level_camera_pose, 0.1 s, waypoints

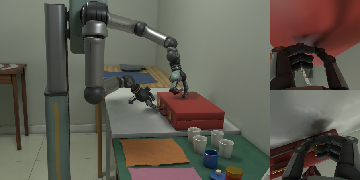R 127 503 1689, 67 68 29, -15 -26 95, 0, tips 0 1 145, 23 11 108, 0 11 108, -23 11 108. L 286 421 1641, 26 89 -37, 92 -11 37, 0, tips 0 0 145, 23 -11 108, 0 -12 108, -23 -11 108. Base. Camera 1312, 1 24 97, 100 -3 0
R532626672567568529485474595000t500500500i500500500m500500500r500500500 L572605660526589463592489537000t500500500i500500500m500500500r500500500 B500500500

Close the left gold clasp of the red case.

R533626672567568530484474595000t500499501 L571608661525590464592489537000t500505503i500500501 B500500501
